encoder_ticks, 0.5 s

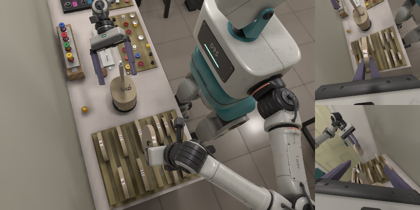R joints 110 63 -123 107 -9 41 -60, 457 -99 288, 10 93 -36, 82 -28 -49, 128. L joints 101 64 -86 115 -75 78 129, 439 201 273, 16 -34 -93, -95 19 -24, 15. Torso joints 364. Base. Camera 553 338 1057, -23 -33 -92, -92 39 8
3298,2765,651,3263,1948,2515,1370,128,3199,2775,1066,3358,1195,2941,3514,15,364,0,0,2048

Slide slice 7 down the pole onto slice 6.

3403,2677,633,3265,2043,2446,1608,128,3202,2681,1117,3357,1106,2802,3469,11,364,0,0,2048
